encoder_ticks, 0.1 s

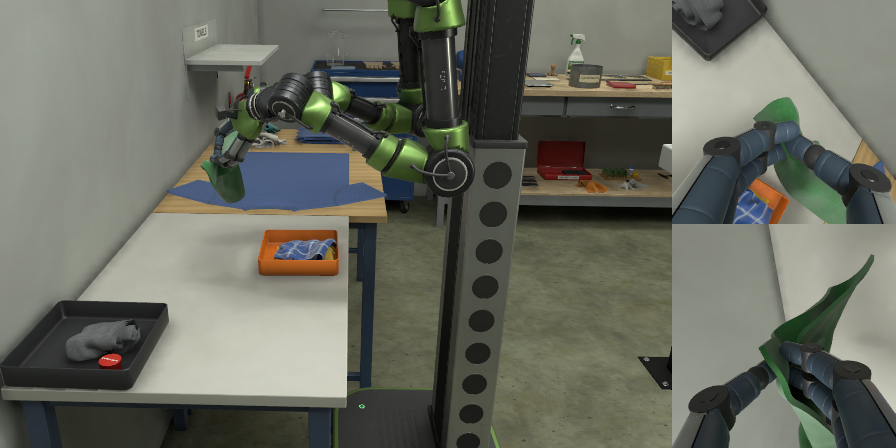R joints -35 -18 131 -53 -44 -124, 493 -55 325, 70 12 -71, -72 9 -69, 0, tips 0 -8 146, 12 5 147, -12 5 147. L joints -1 -16 136 39 -59 121, 493 138 320, 58 -11 -81, 49 -74 45, 0, tips 0 10 142, 12 4 143, -12 -3 147. Torso joints 760. Base. Camera 240 1437 686, 0 -93 -37, -100 0 1
1644,1847,3539,1444,1549,637,0,0,-8,146,12,5,147,-12,5,147,2032,1865,3595,2494,1371,3425,0,0,10,142,12,4,143,-12,-3,147,760,0,0,2048

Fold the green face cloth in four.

1644,1847,3539,1444,1550,638,0,0,15,133,12,-12,138,-12,-13,138,2032,1864,3594,2494,1372,3425,0,0,-3,136,12,11,139,-12,13,138,760,0,0,2048
